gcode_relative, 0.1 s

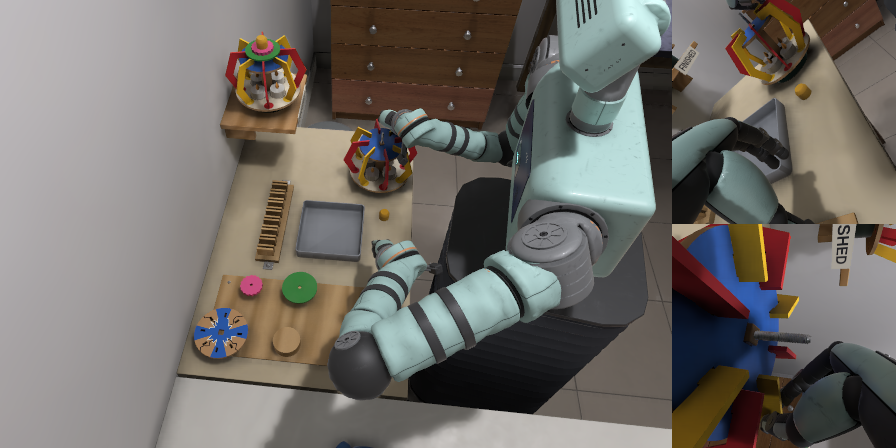R 344 -328 140, -21 -63 -75, 91 -40 7, 0, tips 12 30 105, 14 45 106, 4 35 56. L 290 77 90, 0 0 -100, -50 87 0, 65, tips 13 0 105, 18 -78 106, 4 -78 105. Base. Camera 243 674 1082, 15 -56 -81, -97 -25 0

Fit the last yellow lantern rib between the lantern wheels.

T1 G91 G1 X0.0 Y0.0 Z1.3 A0.0 B0.0 C0.0 S1.7
T1 M100 (thumb) -0.5 -2.6 0.0
T1 M100 (index) -0.5 2.9 0.0
T1 M100 (middle) 0.0 0.1 1.0
T2 G91 G1 X0.0 Y0.0 Z0.0 A0.0 B0.0 C0.0 S65.0
